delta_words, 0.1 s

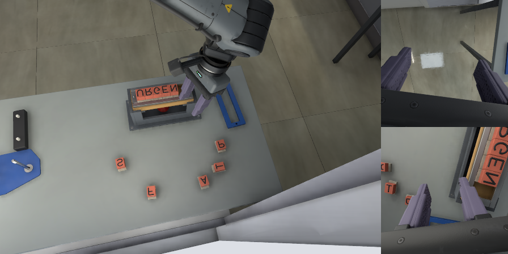R 32 574 310, -27 94 -20, -58 0 81, 44. L 508 406 323, -6 99 -16, -100 -6 4, 94. Base. Camera 1536, 5 92 39, 100 -5 0

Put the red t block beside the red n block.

R right 12 down 1 near 19 tipnear 1 ccw 9 L right 0
